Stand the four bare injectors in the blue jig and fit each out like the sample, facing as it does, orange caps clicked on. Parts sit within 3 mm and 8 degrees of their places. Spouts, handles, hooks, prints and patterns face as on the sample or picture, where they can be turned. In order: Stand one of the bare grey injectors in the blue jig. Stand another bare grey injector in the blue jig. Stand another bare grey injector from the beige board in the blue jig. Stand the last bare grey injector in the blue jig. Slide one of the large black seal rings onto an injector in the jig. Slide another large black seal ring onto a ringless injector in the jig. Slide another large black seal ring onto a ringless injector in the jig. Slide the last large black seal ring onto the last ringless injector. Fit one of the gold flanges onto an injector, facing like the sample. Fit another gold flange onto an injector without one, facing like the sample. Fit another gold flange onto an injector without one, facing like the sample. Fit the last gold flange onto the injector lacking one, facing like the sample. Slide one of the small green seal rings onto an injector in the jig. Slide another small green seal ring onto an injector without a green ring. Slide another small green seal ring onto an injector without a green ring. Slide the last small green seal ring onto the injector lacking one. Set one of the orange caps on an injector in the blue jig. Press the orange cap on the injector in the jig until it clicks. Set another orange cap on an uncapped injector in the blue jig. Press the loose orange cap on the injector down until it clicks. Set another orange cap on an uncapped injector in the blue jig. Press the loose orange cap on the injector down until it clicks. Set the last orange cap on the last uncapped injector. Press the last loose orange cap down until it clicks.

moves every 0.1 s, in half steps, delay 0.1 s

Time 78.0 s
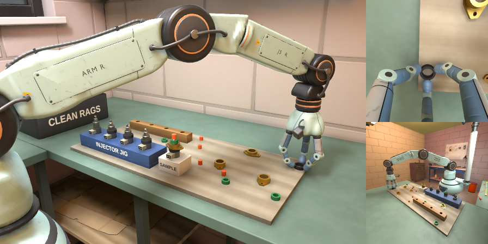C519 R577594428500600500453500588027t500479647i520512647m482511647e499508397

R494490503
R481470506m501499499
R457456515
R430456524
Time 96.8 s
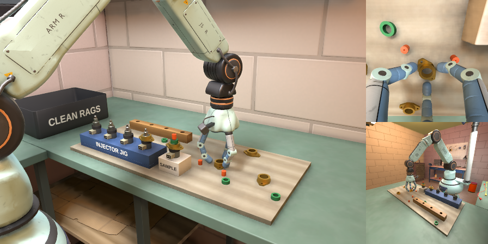C519 R524593435500600500459500591040t500472647i524514647m476514647e471470400

Rt500505500i496497500m505497500
hold
Rt500505500i496497500
Rt500505500i496497500m505497500
Rt500505500i496498500m505497500
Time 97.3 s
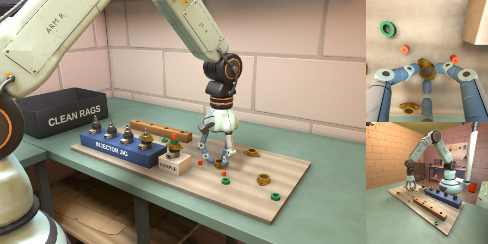C519 R524593435500600500459500591030t500477647i520511647m480511647e471470400

Rt500502500i495498500m505497500
Rt500502499i496498498m503498498
Rt500505498i494496497m506497497
R497488500
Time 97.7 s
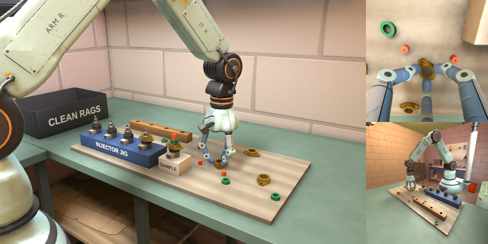C519 R524593435500600500459500591026t500479647i518511647m482510647e471470399

R494464500500498500500
R483442505500492500500t500504498
R467430511500484500500m506497497
R450432516500478500500
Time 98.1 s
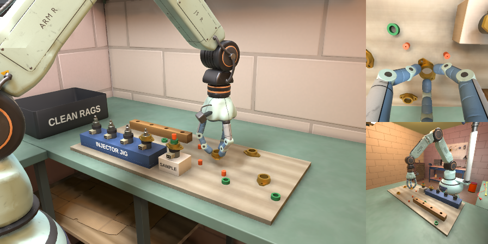C519 R521584436500600500455500589025t500479647i518511647m482510647e467466398

R440444520500472500500
R434458523500468500500
R428468523499466501500
R428476523499468501500
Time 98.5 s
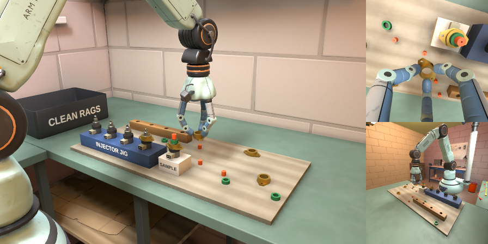C519 R507572440501600500436501577025t500479646i518510647m483510646e456458394

R430482524501466501500
R427484524501466501500
R427484524500466500500
R427486524499466501500
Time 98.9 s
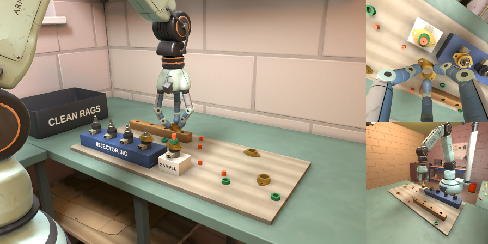C519 R493569445501600500421500561025t500479646i518510647m483510646e447453392

R425486525500466503500
R427486524501466501500
R428486523501466501500
R428490523500466503500
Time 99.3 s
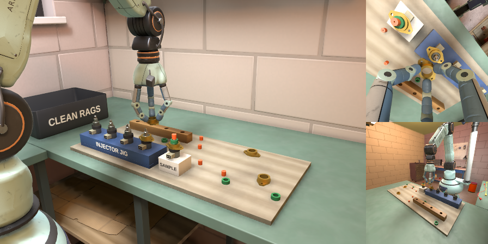C519 R477565450501600500407501538025t500479646i518510647m483510646e440451390

R428496525499466501500
R435506521500470500500
R450518516501476501500
R471518510501486501500
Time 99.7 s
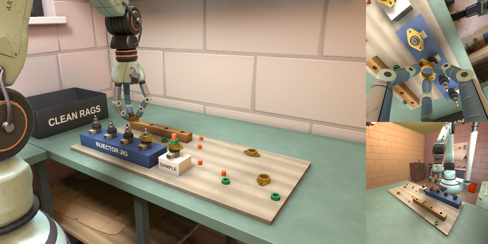C519 R460565455501600500401501512025t500479646i518510647m483510646e436449390

R490510504
Ri495496497m504498498
R500500500
hold
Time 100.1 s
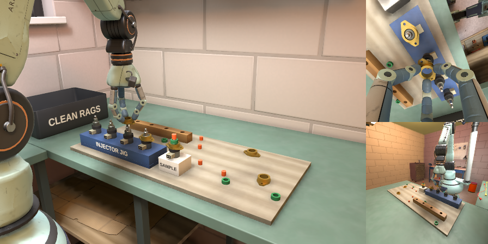C519 R457567456500600500400500508025t500479646i518510647m483510646e436450391

R500502500500498500500
R500508500
R499510499500498500500
R499510499
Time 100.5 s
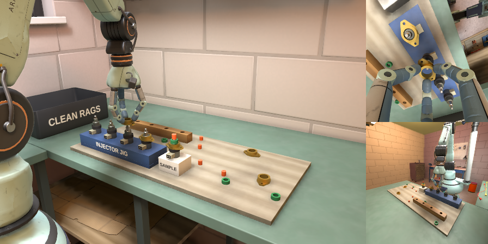C519 R457568456500600500400500507025t500479646i518510646m483510646e436450392

R500510500500498500500
R500512500
R500512500
R500510500
